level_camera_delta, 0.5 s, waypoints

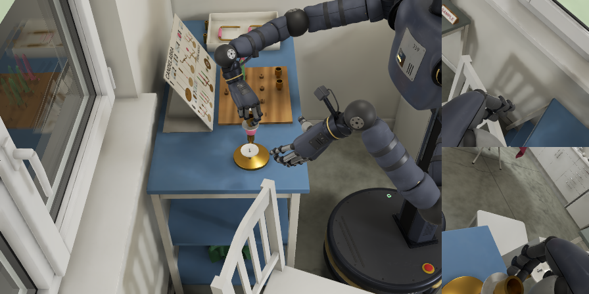R 29 1135 1240, -1 100 0, 57 0 -82, 35, tips 15 22 124, 24 72 125, 7 72 126, -10 40 66, -22 39 60. L 122 938 942, -39 55 74, 64 -42 65, 96, tips 15 12 123, 21 -106 124, 4 -106 125, -13 -107 122, -28 -104 102. Base. Camera 1332, -4 72 70, 100 6 0

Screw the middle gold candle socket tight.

R501500499500459500488t500503500i500492500m500490499r500500500l500500500 L500500500500500500500 B500500500
